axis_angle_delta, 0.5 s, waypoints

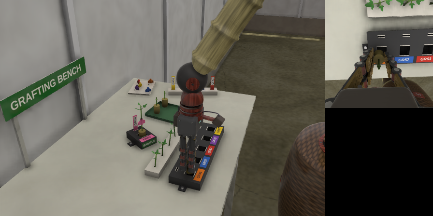R 410 278 76, 0 -1 -100, 30 -95 1, 25. Base. Camera -3 902 669, 56 -68 -48, -77 -63 -1

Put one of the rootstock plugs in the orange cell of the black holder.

position: 0.3 -0.6 -0.7; rotation: 0.99 -0.10 -0.08 0.2; gripper: 2.4
